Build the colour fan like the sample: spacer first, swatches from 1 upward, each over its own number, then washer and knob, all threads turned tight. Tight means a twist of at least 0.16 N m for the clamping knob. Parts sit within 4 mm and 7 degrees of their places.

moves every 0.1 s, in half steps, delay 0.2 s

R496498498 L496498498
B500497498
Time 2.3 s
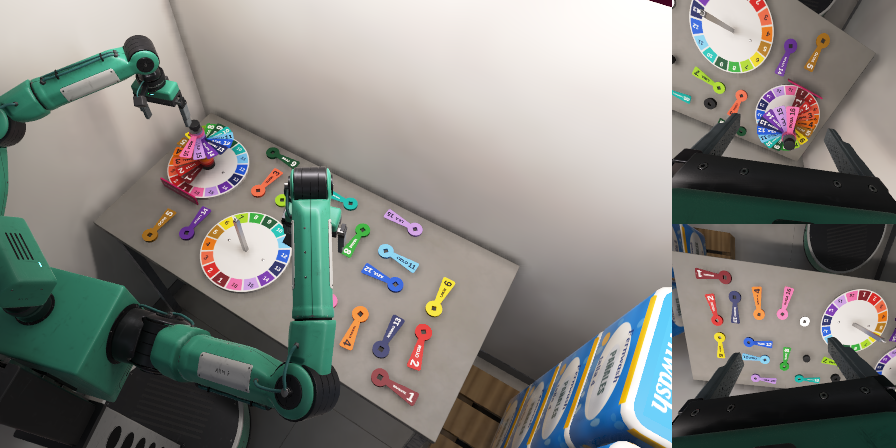C557 R488738389500600499403500526110e486717302 L382742490499600500403499525110e301701447

B501489492
B503478485
B504467477
B505456470
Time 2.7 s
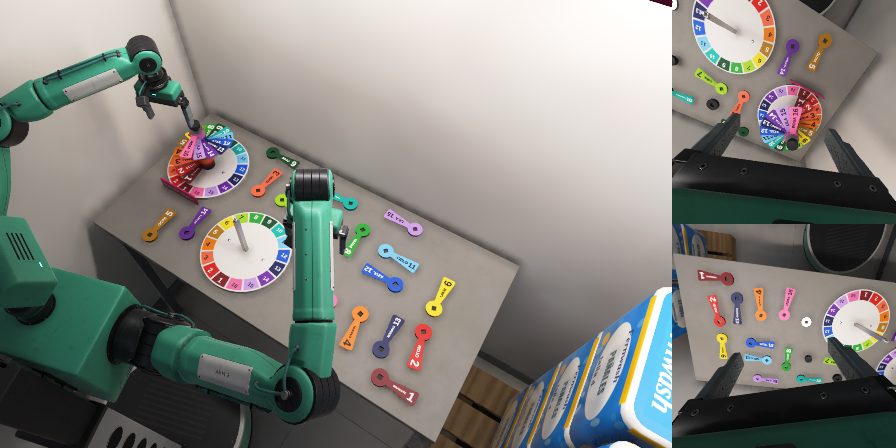C557 R492737385500600499404501528110e489717298 L388742489500600499404500527110e308701448

B505448464
B505442461
B505438457
B506436455
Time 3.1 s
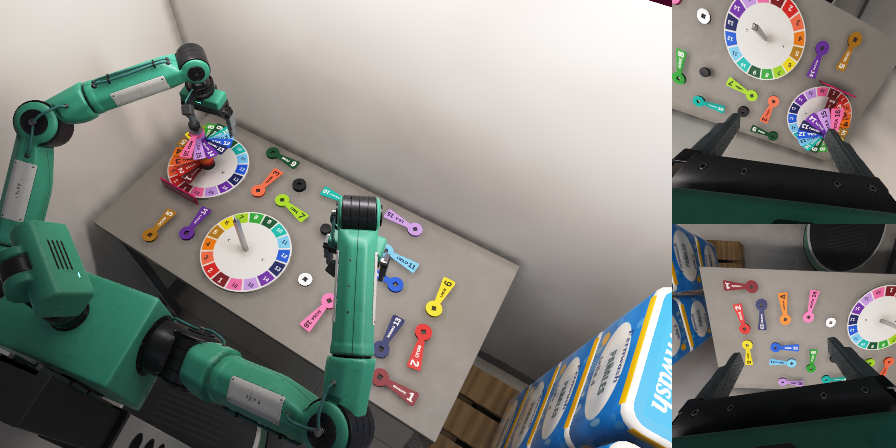C557 R518738366499600499407500537110e505717280 L425742479499600499407499537110e340701446

B506436455
B506437457
B505441459
B505448463
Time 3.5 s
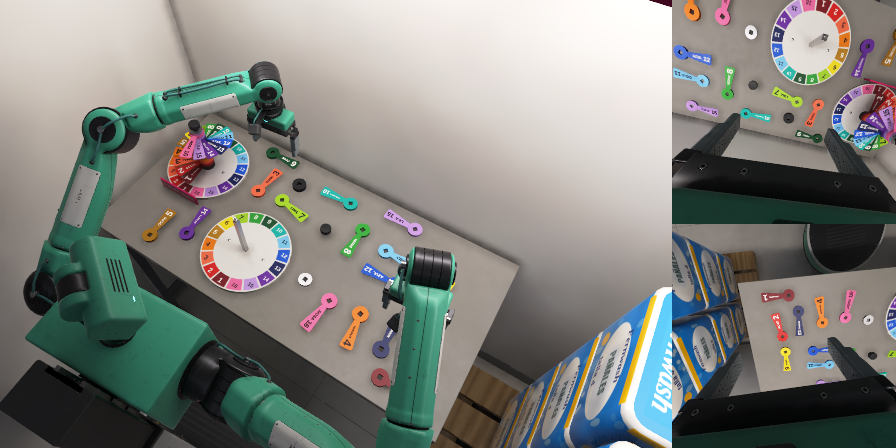C557 R544738340499600499412500547110e519717260 L464742464499600500412499547110e370701442

B504456469
B504466476
B503476483
B502488491
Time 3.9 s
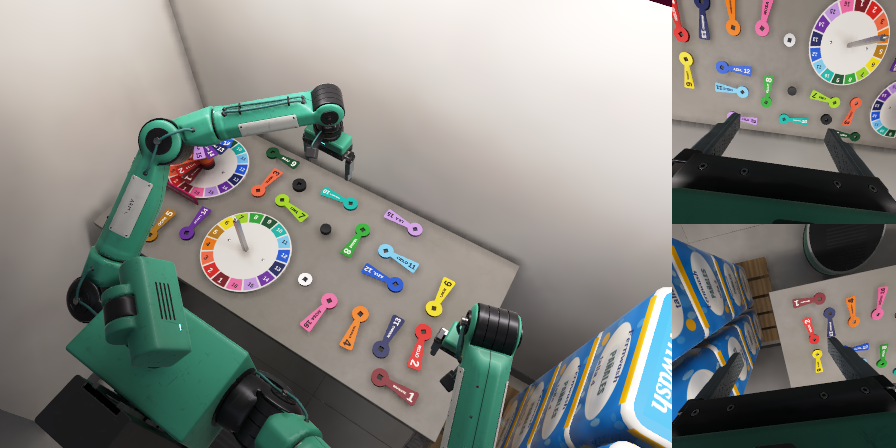C557 R565738313499600499417500557110e533717233 L499742445499600500417499556110e408701432

hold
hold
hold
hold
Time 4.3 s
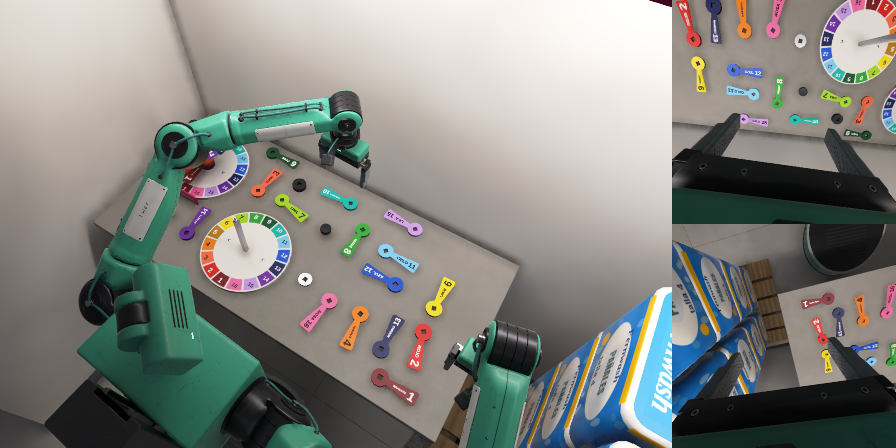C557 R567738310499600499418500558110e534717230 L504742442499600500418499557110e412701431

hold
hold
hold
hold
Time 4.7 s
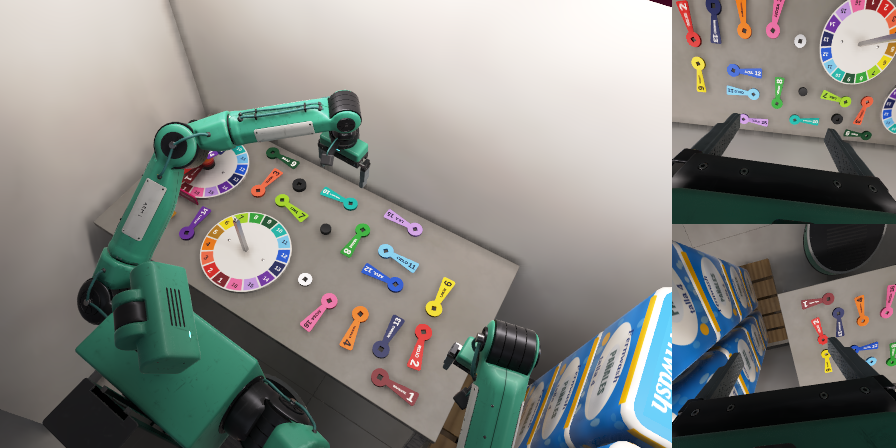C557 R568738310499600499418500558110e535717230 L504742442499600500418499558110e413701430

L496498500
L498500499
L500502500504502497500
L499504506506506496500
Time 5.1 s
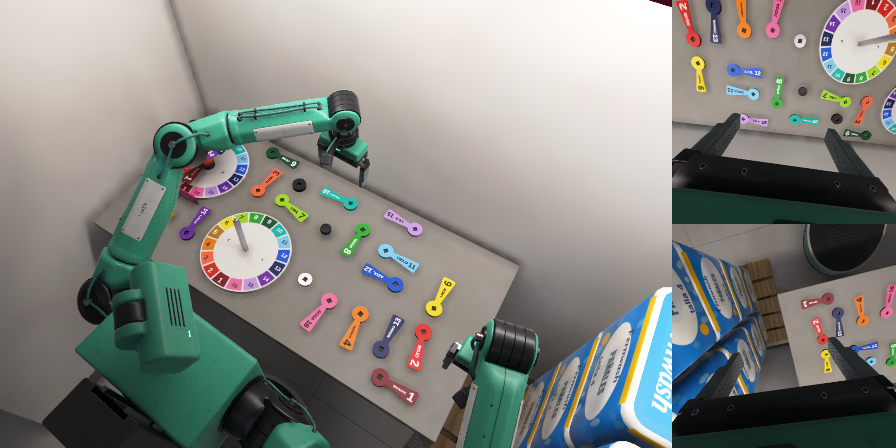C557 R567738310499600499418500558110e535717230 L504742442499600500418499557110e413701430

L499504511510508494500
L502508514513510491500e494508513
L505508516514514489500e490510515
L509510518518518487500e487510518
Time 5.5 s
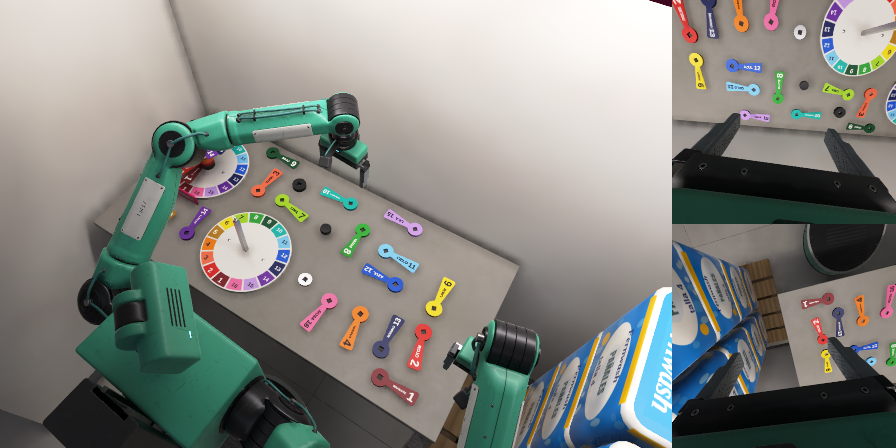C557 R567738310499600499418500558110e535717230 L505743444502600505421499561110e412701431

L511508519521520484500e482510518
L513504518525524481500e479510521
R496498498 L518496518529528479500e473510522
L521490513532534476500e470510523
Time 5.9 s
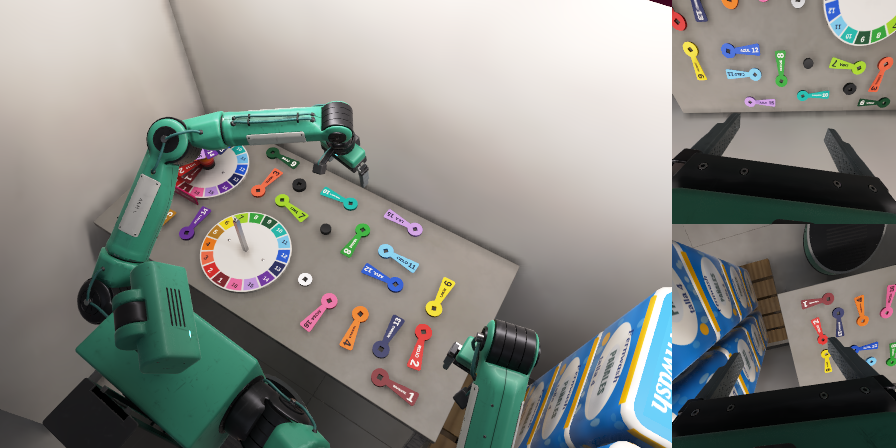C557 R567738310499600499418500558110e535717230 L508745448516597520431497572110e406703436

L524484505536538473500e467514526
L526474497538542470500e464516527
L528462485541546467500e461516528
L525452472545548464500e460516527
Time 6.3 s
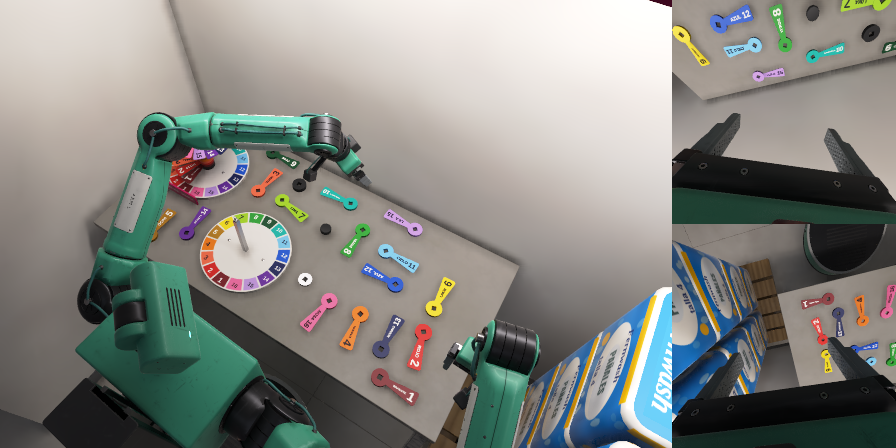C557 R567738310499600499418500558110e535717230 L513743450541584535451488587110e399705441

L524440461547550463500e460518527
L522432453550552463500e462520523
L518426446551550461500e465518521
L516424441553548462500e470518519
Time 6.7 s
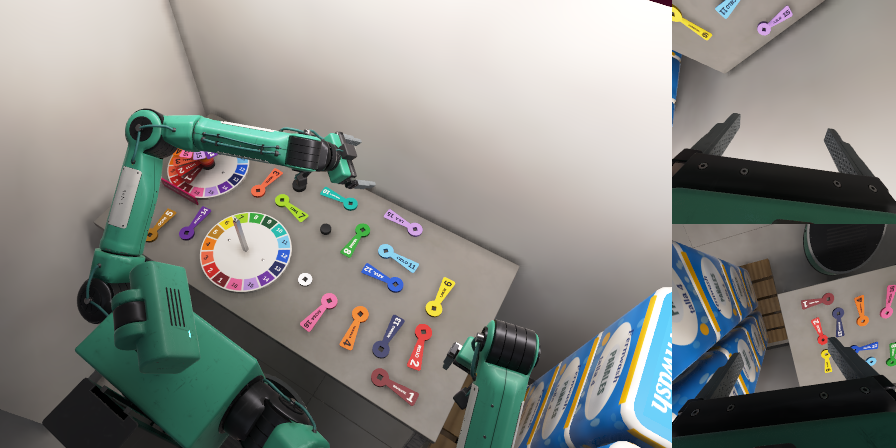C557 R567738310499600499418500558110e535717230 L519733444569561539475469592110e392707445

L514426437553544462500e481516515
L512432437554542464500e487516512
L510440436553540466500e493516510
L508450435553538471500e498516508
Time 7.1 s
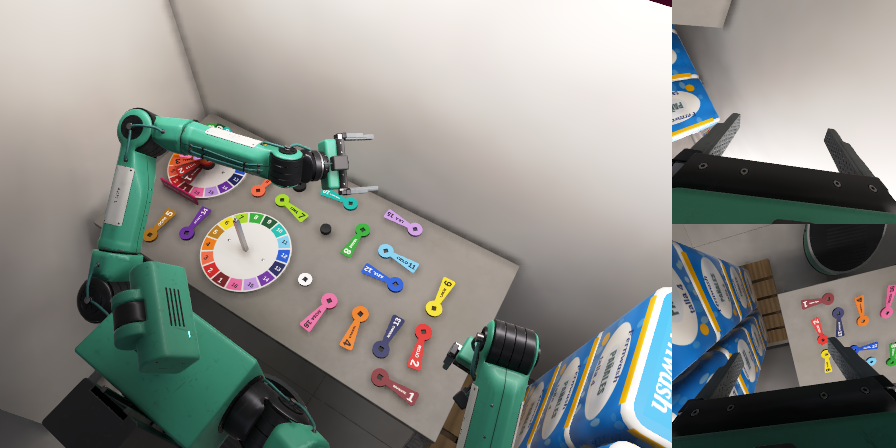C557 R567738310499600499418500558110e535717230 L523717430594521525494436577110e385711449

L505462428554538473500e503514508
L498476423555540476500e504514506
L494492419557540480500e504512506
L488508418557540484500e505514507
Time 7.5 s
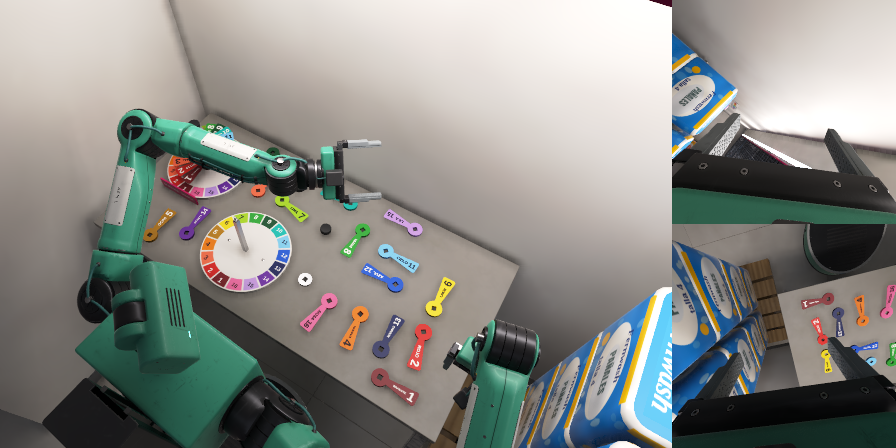C557 R567738310499600499418500558110e535717230 L525709415600497500497413548110e384713451

L481522417560538488500e505514507
L477538421560536492500e505516507
L474554427560536497500e506516505
L473564437561534499500e506514505
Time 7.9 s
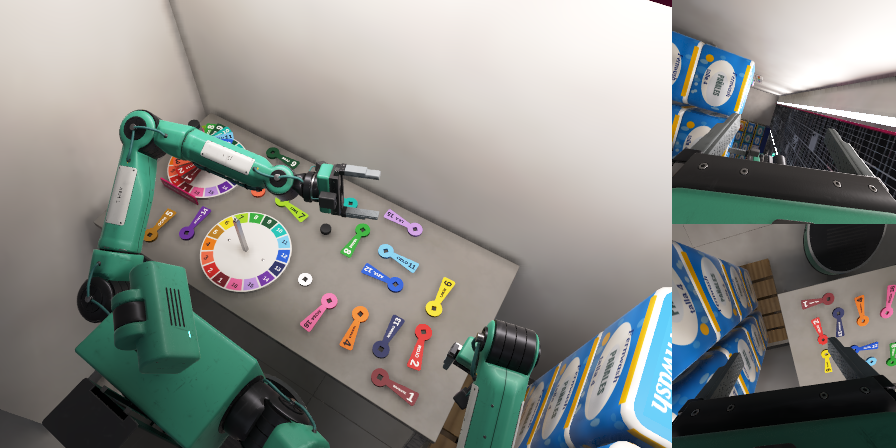C557 R567738310499600499418500558110e535717230 L522713398595495471497400508110e385715452

L470574449560532501500e506514505
L469582460561528504500e504514506
L471590474560524505500e506514505
L472590488560522505500e507512504
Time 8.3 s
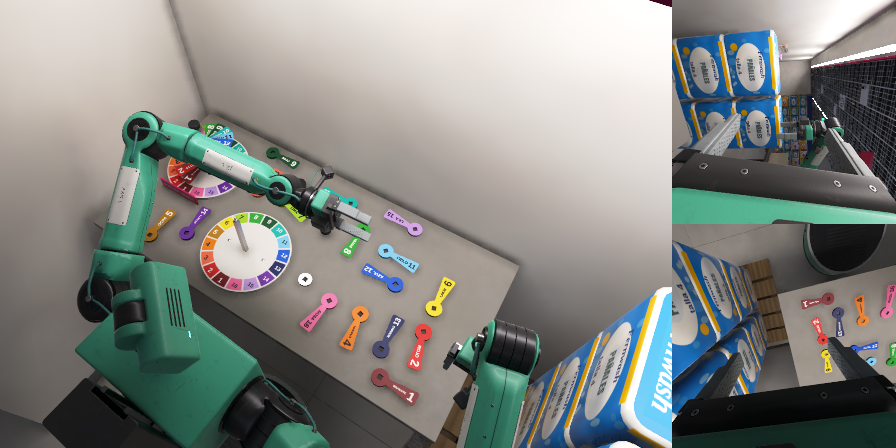C557 R567738310499600499418500558110e535717230 L517729387586513451495406466110e385717453

L474588498560520505500e504512504
L477582511557514506500e504512504
L479578521555510507500e504512504
L479572528552508508500e504510504
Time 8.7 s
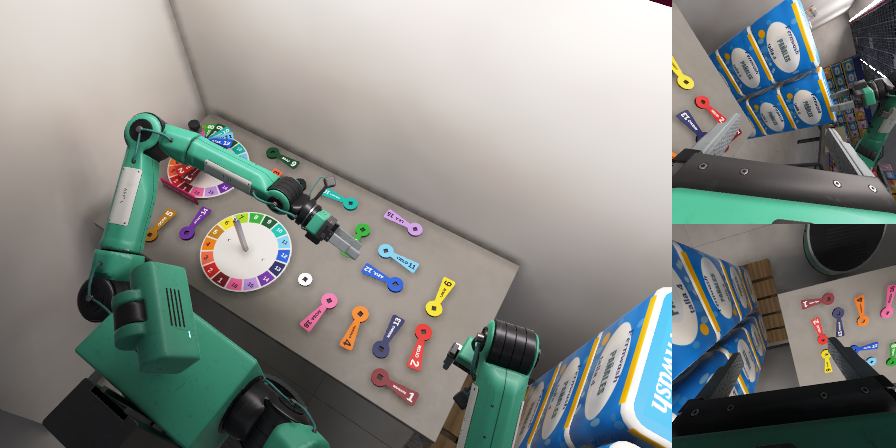C557 R567738310499600499418500558110e535717230 L512748386578538450491428431110e385719453

L483566534548508506500e504510504
L486556538547506505500e505510503
L488550541543502504500e505510503
L491540540541500503500e503508504
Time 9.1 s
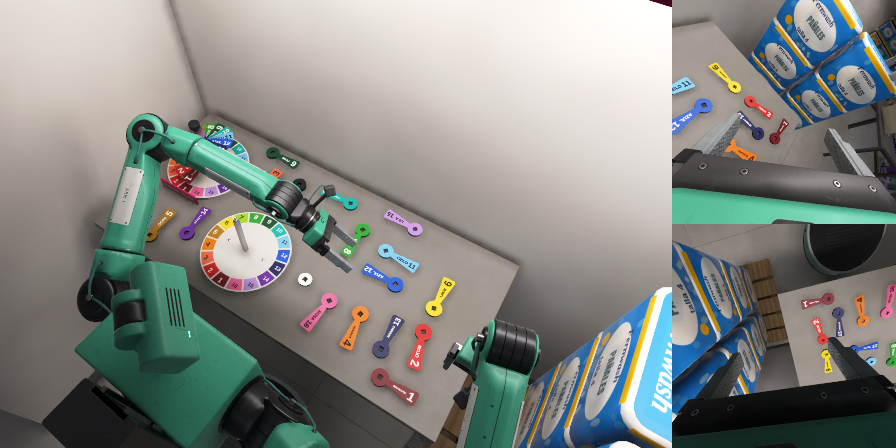C557 R567738310499600499418500558110e535717230 L509760392574555461489453413110e386720454

L491532540537500503500e504506502
L491526536532500503500e504504500
L494520535528498503500e504504502
L494516530524498501500e504504502
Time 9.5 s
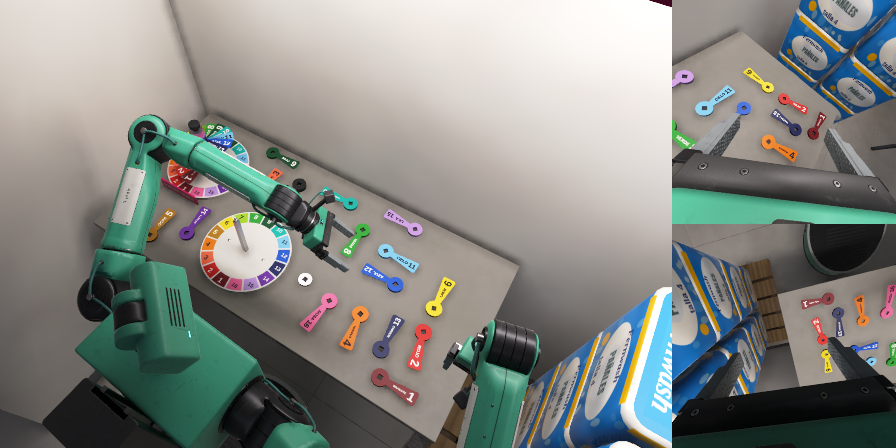C557 R567738310499600499418500558110e535717230 L508769401572566478490479403110e386722454

L495510527520498501500e502504501
L495508522516498499500e502504501
L496504516513498500500e502502501
L496502509
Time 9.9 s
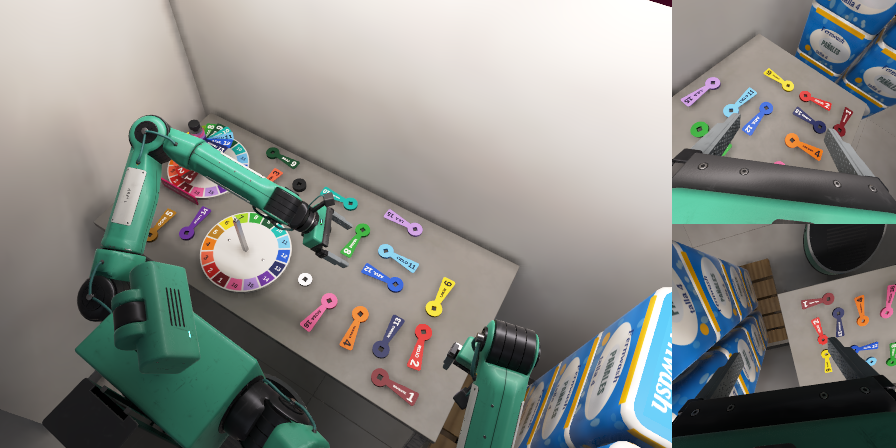C557 R567738310499600499418500558110e535717230 L507772407571569490491495401110e386722455

L496500503504500500500
hold
hold
hold
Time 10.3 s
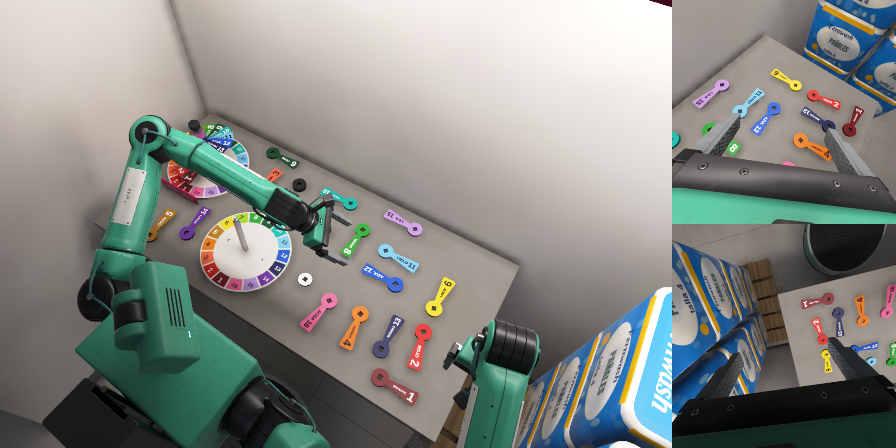C557 R567738310499600499418500558110e535717230 L507773409572570494491500400110e386722455

hold
hold
L494496499
hold
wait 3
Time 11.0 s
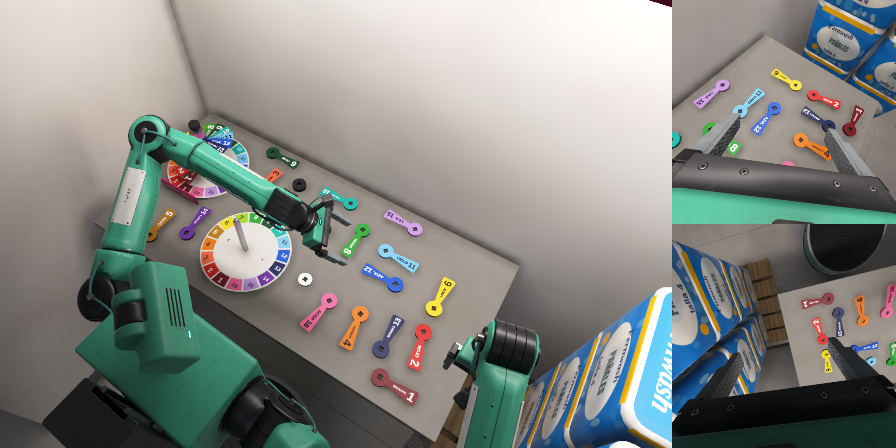C557 R567738310499600499418500558110e535717230 L507773408572570494491500400110e386722455

R496500498
R495506497501502503500
R494512495504504506500
R492518494504504509500e504518493
R490524493504506509500e503520490
R487528494504506511500e505526489
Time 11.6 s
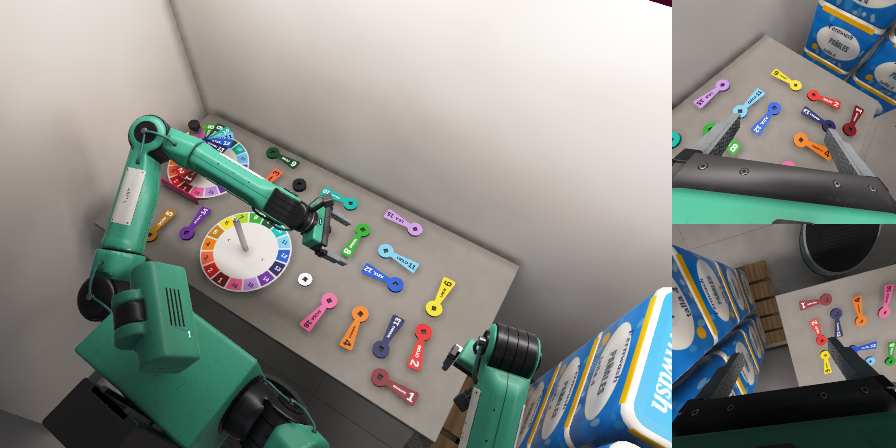C557 R567741309495600501420496559110e535721229 L507773409572570494491500400110e386722455

R485534495504506513500e510536489
R481540497505506516500
R479542501507506517500
R475546505506506519500e516552495
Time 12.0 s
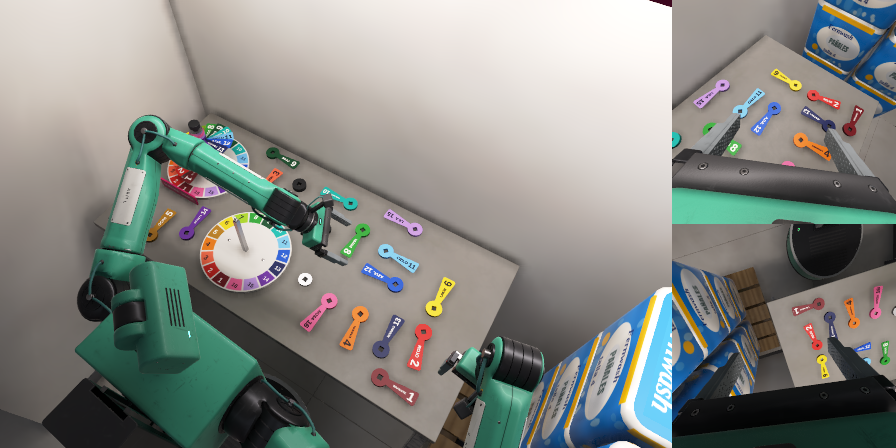C557 R564748308486599505423486563110e537728226 L507773409572570494491500400110e386722455

R470546512504506522500e521556499
R464548518504504524500e524558505
R459548524504500524500e525560508
R454546529504498524500e529562517
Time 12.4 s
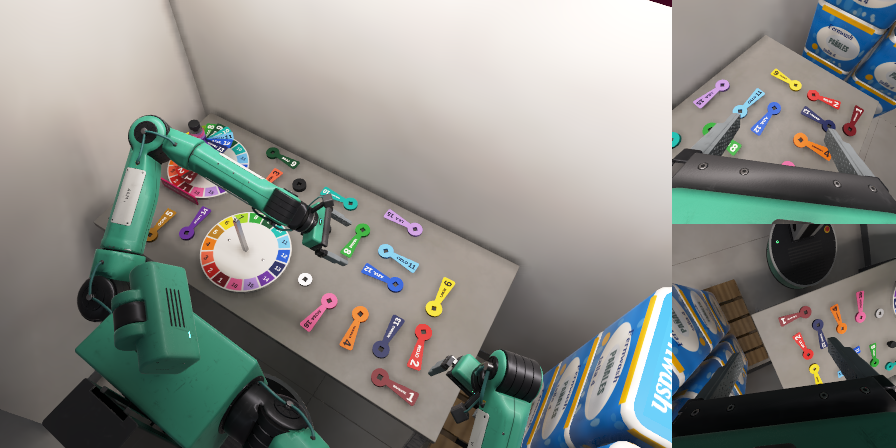C557 R560757310473596509429474565110e539736225 L507773408572570494491500400110e386722455

R449542535502498523500e534562526
R444538539499496524500e537558534
R438534543497492523500e538552539
R436528544494490521500e539546547
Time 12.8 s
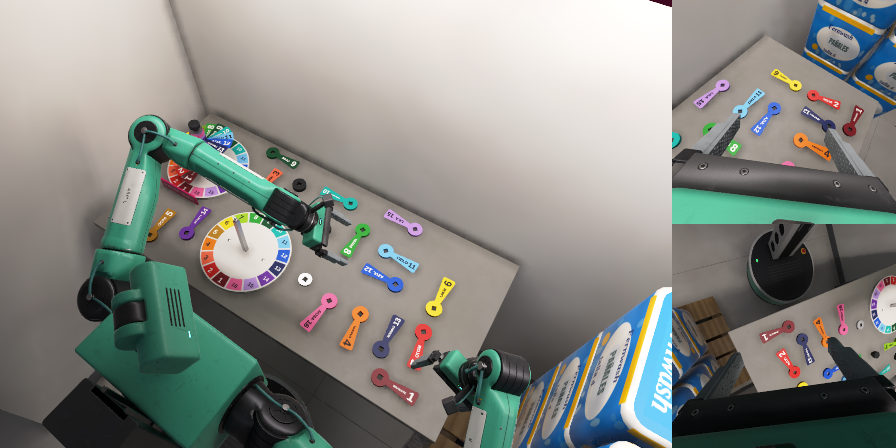C557 R549768318455589510434459564110e546751229 L507773408572570494491500400110e386722455

R431520544493488519500e538540553
R427516542491488518500e539534560
R427512539487486516500e537522561 Le502498501
R425508534485486512500e535510564 Le503502499
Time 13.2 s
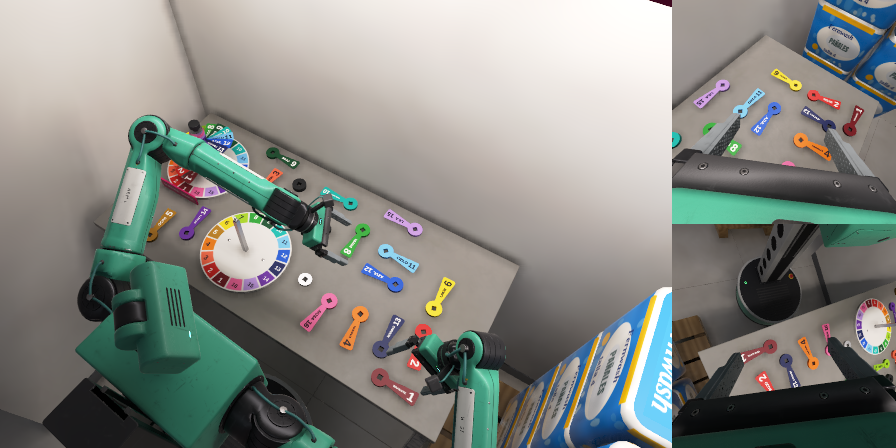C557 R536773327442582501436453561110e554759239 L507773409572570494491500400110e386722455

R422502530482484509500e536500572 Le503504499
R419500527479482505500e534492575 Le503502499
R428498520479484503500e528482570 Le503500499
R435498510480486499500e522478563
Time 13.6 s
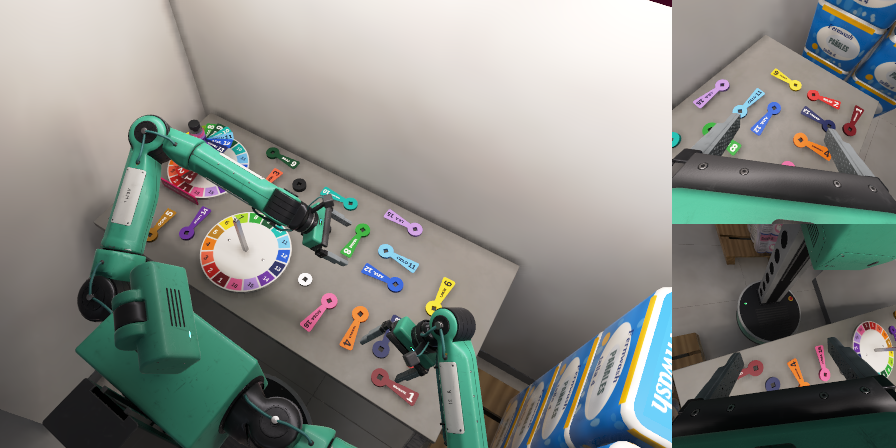C557 R521775333438577485432456559110e561759253 L507773409572570494491500400110e386722454

R440496503479488496500e518470558
R445496499479490494500e515466555
R451496495478490491500e512460553
R456494494478492491500e508456547
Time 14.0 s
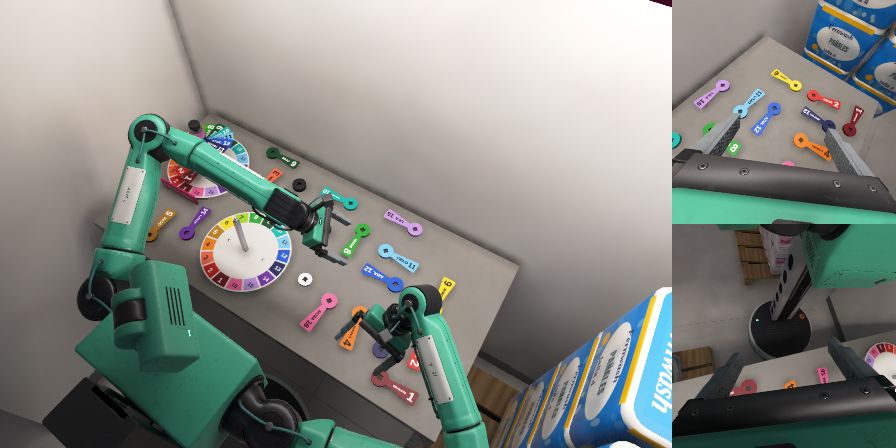C557 R508775335441574467426467558110e565753265 L507773408572570494491500400110e386722454

R462494490479492489500e504454545
R466494487481494488500e503460539
R471496487483496489500e499460533
R475496487483498489500e498460526
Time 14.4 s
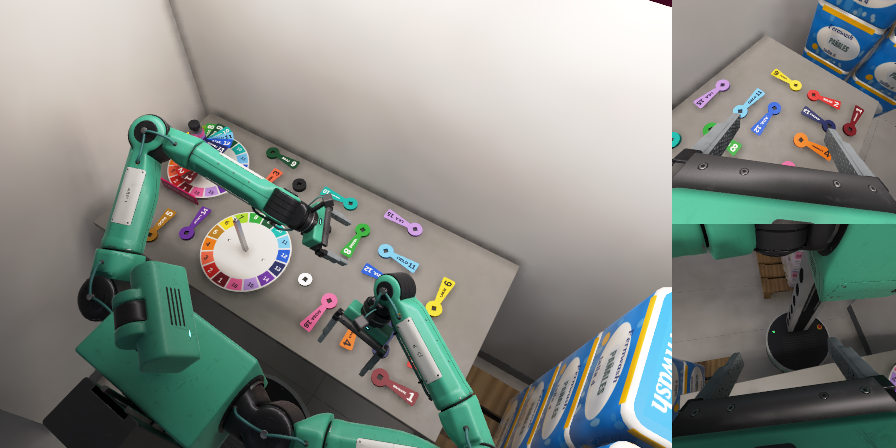C557 R501774333450572453420482558110e566744274 L507773409572570494491500400110e386721454

R481496488486498488500e496464525
R485496490487498489500e498472521
R487498489490500493500e495474515
R488496492492500494500e497478510
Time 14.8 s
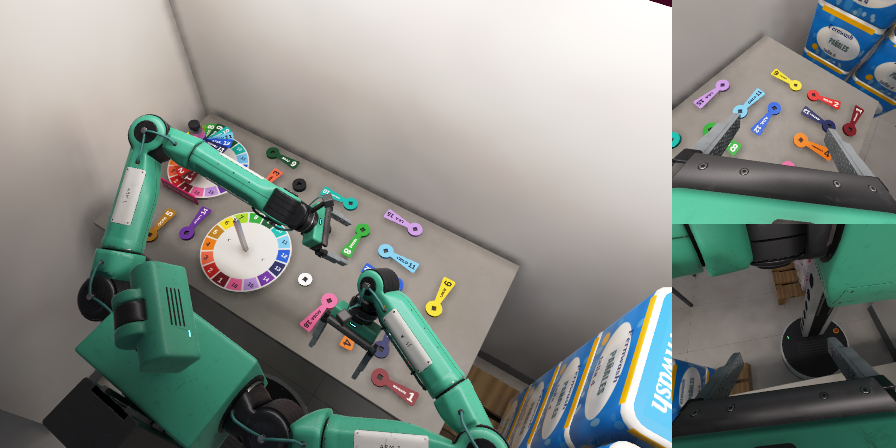C557 R497773330456570444418495558110e565737279 L507773409572570494491500400110e386722454

R492496494496500496500e497486510
R495498497497500496500e500492504
hold
R496498498
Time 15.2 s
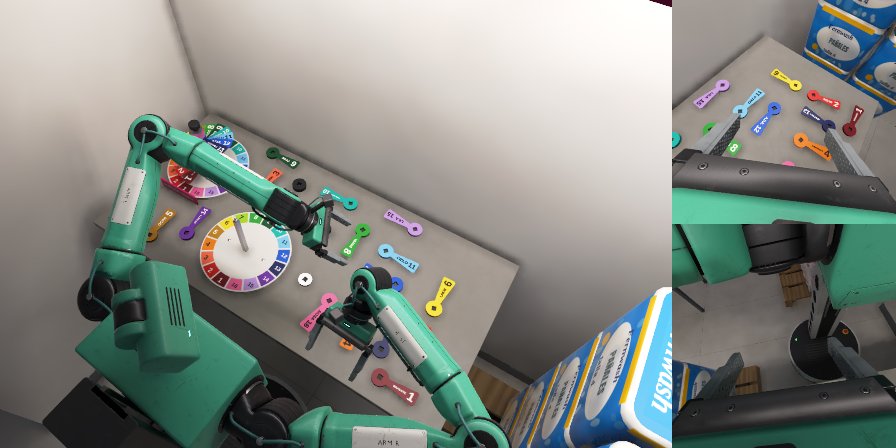C557 R496773329458570441418500558110e564733280 L507773409572570494491500400110e386721454

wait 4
R496498500
R494498499
hold
hold
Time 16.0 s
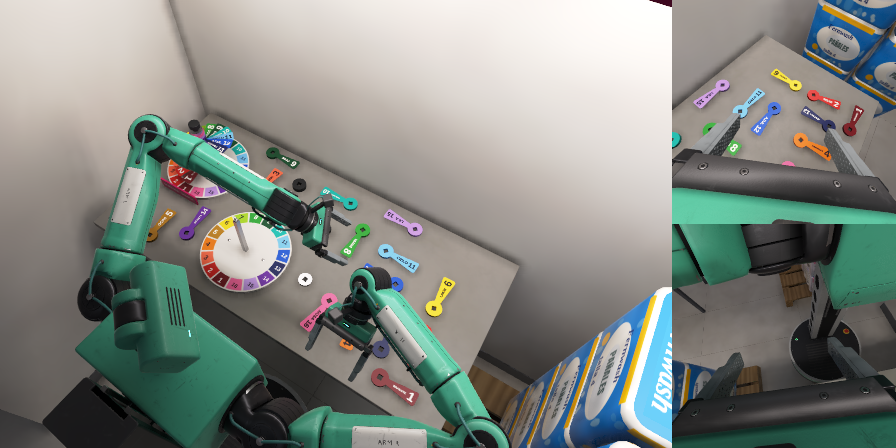C557 R496773329458570441419500558110e564733280 L507773409572570494491500400110e386722454

hold
R504510500500498500460 L492506512500500500460
R513524502500496500460 L486516529500498500460
R523546507500490500462 L473534558500496500466
R533566510500480500500 L464548580500492500500
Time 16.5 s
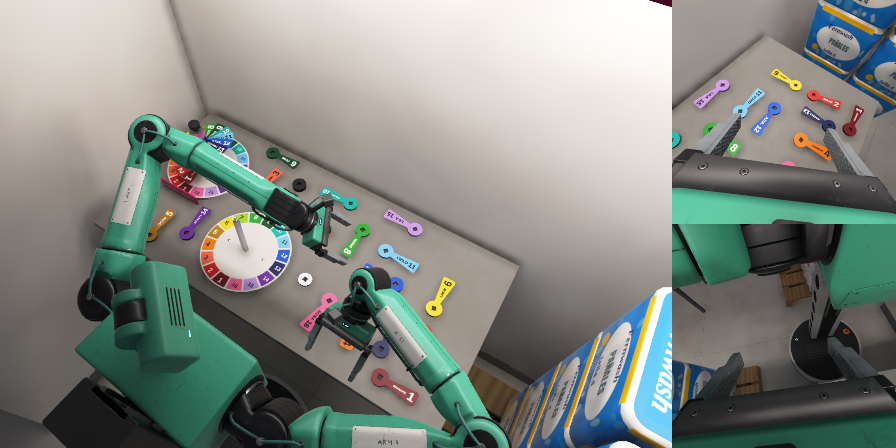C557 R496774329459570441418500557102e564734280 L506773409572570494491500400098e385722455

R539580511500466500500e508526547 L456558601498486499500
R540584509501456498500e507522557 L454562609500478500500
R540584509501450498500e506522564 L452562613500474500500
R543584508501450498500e499504564 L452562610500472500500
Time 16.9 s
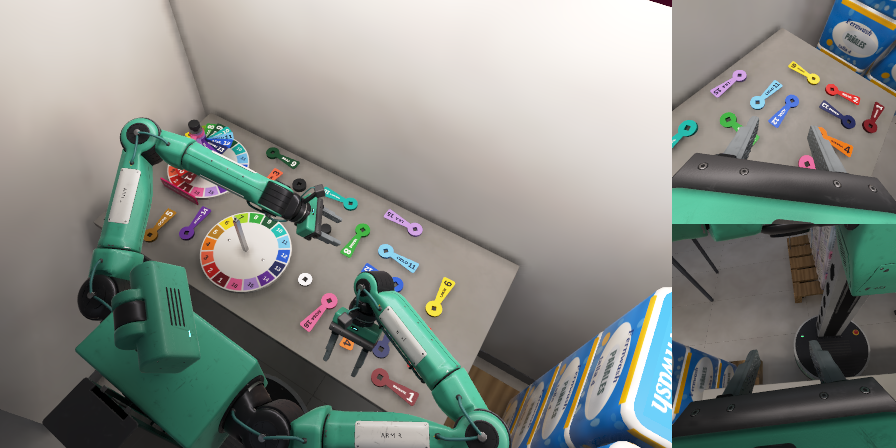C557 R504789331470569434409499542064e566740288 L499784428572569499499500400064e372732460

R543584508501450498500e499508560 L452562608500472500500
R544582511501450498500e500520558 L453562611500472500500
R544582511501450498500e501532552 L453562611500470500500
R546582510501450498500e501534543 L454564609502470501500
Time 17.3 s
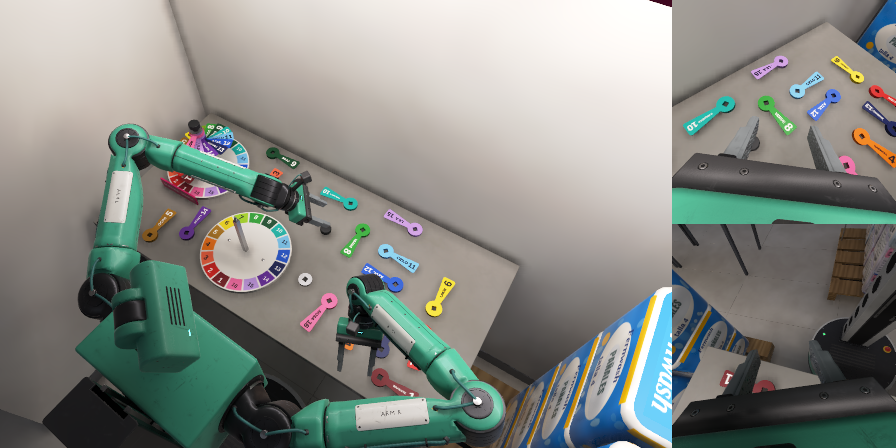C557 R512805333492569428401500511064e567742297 L491796448571569511516499401064e363739462

R546576510501456498500e498536535 L454564609502472501500
R546566510501464498500e498530526 L454562609501472498500
R541556507500476500500e499524515 L452564608500472500500
R535544506502484501500 L453562606502472501500
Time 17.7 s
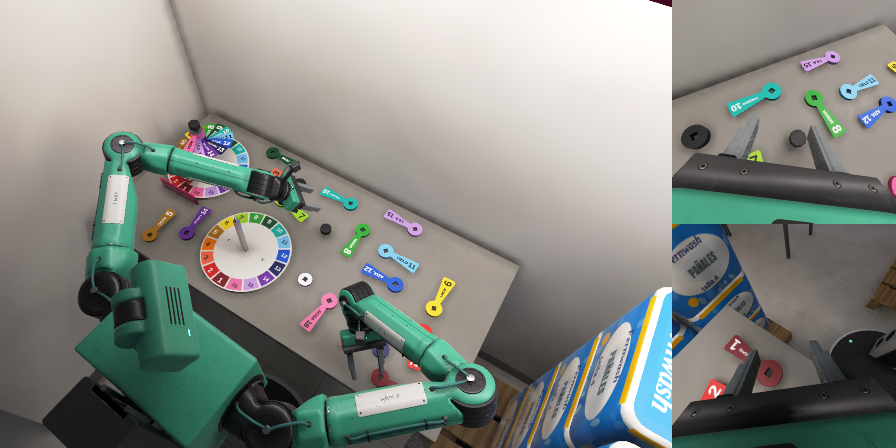C557 R522822335517569430403500477064e567749306 L482809472567570526536500407064e355747463

R527530505 L459562600502476501500e495536502
R519516503 L461558592500482500500e497528501
R508506502 L467548575500490500500e502520501
L473538558e502518501
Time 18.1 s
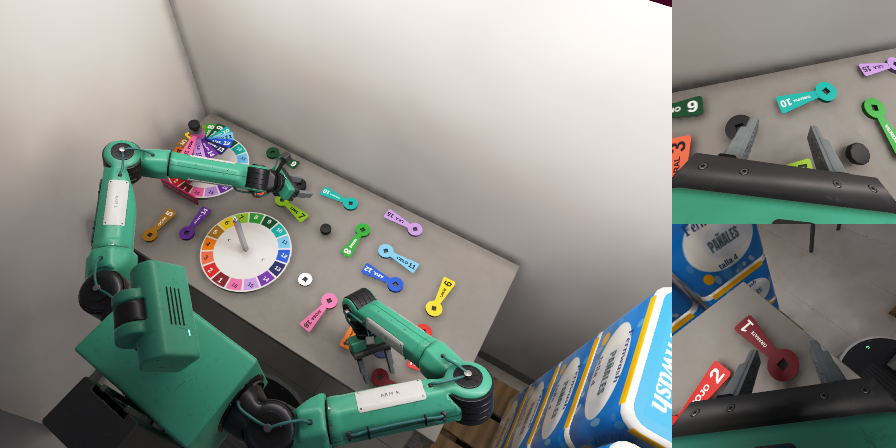C557 R530832337525569433407499464064e567752307 L472825497560570539554500416064e352757463

L483524538503498499500e506512501
L489516521
L496508507
hold
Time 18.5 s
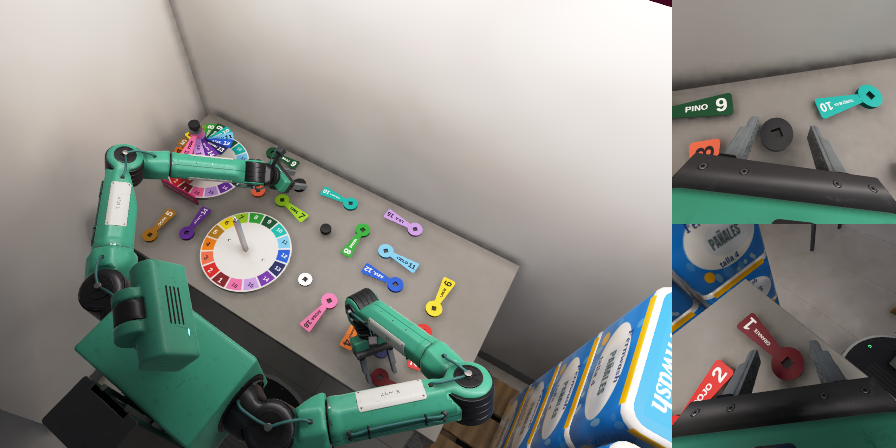C557 R530833337525570433407500464064e567753307 L467832508559569541557500418064e351759463

hold
hold
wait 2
R501500498 L502498496
hold
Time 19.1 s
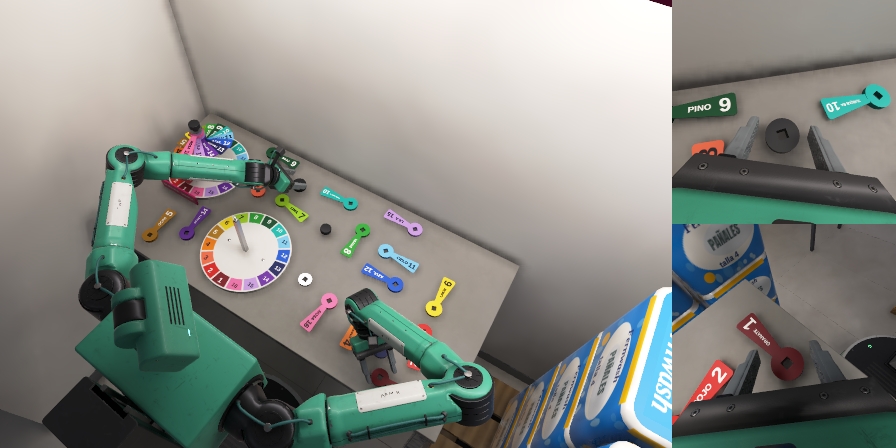C557 R530833337525570433407500464064e567753307 L467833509559569541557500418064e352759463

hold
R499498497
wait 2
L501508498
L504518500
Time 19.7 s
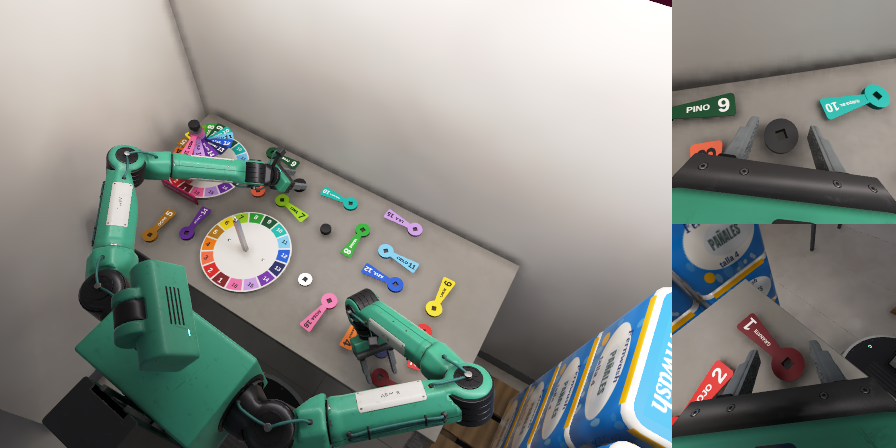C557 R531833337525570433407500464064e567753307 L467833509559569541557500418064e352760463

L504526500
L502526501
L499522497
L499514497500500500496
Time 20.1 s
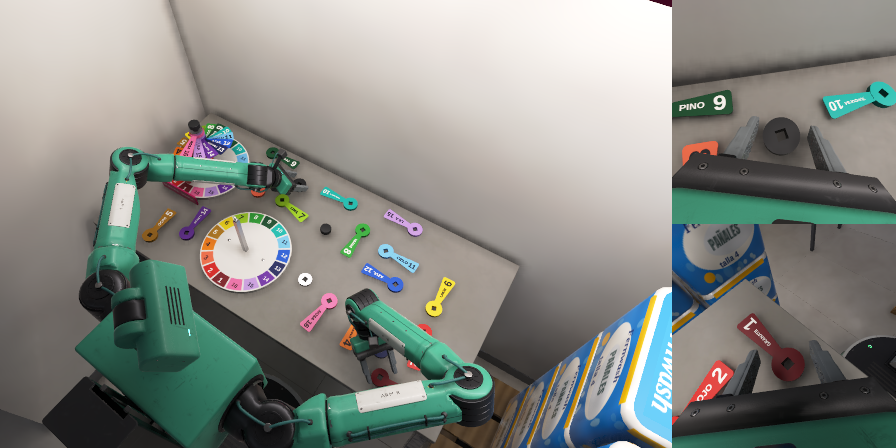C557 R531833337525570433407500464064e567753307 L468838509559569541557500418064e354763463

hold
L501500498
hold
L499498497500500500482
